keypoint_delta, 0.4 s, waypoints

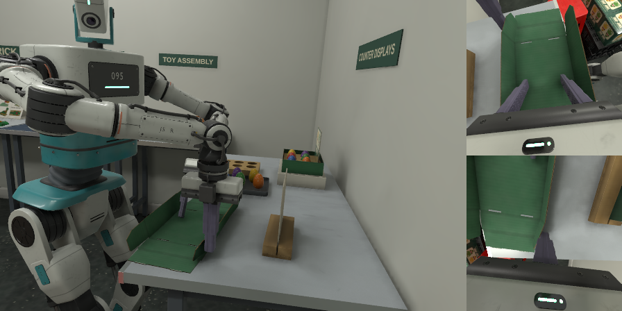R -32 383 684, 0 100 0, 97 -1 -24, 0. L -83 402 882, -12 85 -51, -97 0 23, 86. Base. Camera 1200, 1 24 97, 100 -5 0

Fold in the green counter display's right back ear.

R458500547499500501499500501 L499512501502504505502504506 B500500500
